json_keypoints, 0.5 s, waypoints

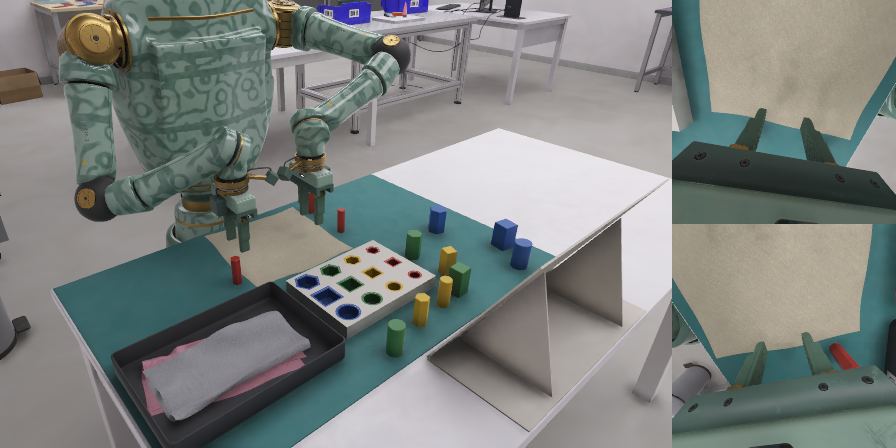R 373 -115 800, -1 0 -100, 100 -7 -1, 49. L 388 78 801, 0 0 -100, -100 7 0, 49. Base. Camera 1207 -578 1367, -65 58 -49, 66 75 1
{"right": {"points": [374.5, -115.5, 920.1, 338.9, -112.6, 800.4, 407.9, -117.3, 799.8]}, "left": {"points": [387.4, 77.9, 921.4, 353.5, 80.2, 801.2, 422.2, 75.6, 801.5]}, "base": [0.0, 0.0, 0.000]}

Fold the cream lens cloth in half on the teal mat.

{"right": {"points": [373.0, -115.0, 885.8, 337.8, -112.2, 766.1, 406.7, -116.9, 765.6]}, "left": {"points": [386.6, 79.3, 885.9, 352.5, 81.7, 765.8, 421.3, 77.1, 766.0]}, "base": [0.0, 0.2, 0.000]}
